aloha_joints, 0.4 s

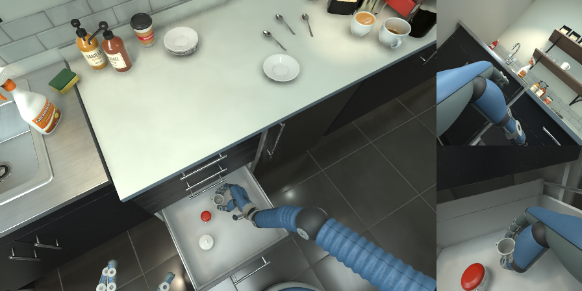R joints 71 -4 4 55 9 38 45, 814 -160 242, 43 48 -76, 75 -66 0, 53, tips 26 33 198, 41 114 199, 11 109 200, -18 68 90. L joints 121 37 5 126 -43 86 52, 682 273 813, 64 -76 -9, -75 -61 -24, 154, tips 26 17 196, 37 -167 198, 7 -168 200, -22 -169 194. Torso joints 14. Camera 517 62 1714, 35 -27 -90, -64 -77 -2
[2.113, 0.650, 0.089, 2.207, -0.745, 1.503, 0.914, 1.00, 0.026, 0.017, 0.196, 0.037, -0.167, 0.198, 0.007, -0.168, 0.200, -0.022, -0.169, 0.194, 1.238, -0.068, 0.072, 0.967, 0.159, 0.663, 0.788, 0.34, 0.026, 0.033, 0.198, 0.041, 0.114, 0.199, 0.011, 0.109, 0.200, -0.018, 0.068, 0.090, 0.014]

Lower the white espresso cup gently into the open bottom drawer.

[2.113, 0.650, 0.089, 2.207, -0.745, 1.503, 0.914, 1.00, 0.026, 0.017, 0.196, 0.037, -0.167, 0.199, 0.007, -0.168, 0.200, -0.022, -0.169, 0.194, 1.222, -0.068, 0.072, 0.944, 0.159, 0.656, 0.787, 0.25, 0.027, 0.043, 0.197, 0.041, 0.109, 0.199, 0.011, 0.103, 0.197, -0.018, 0.068, 0.090, 0.014]
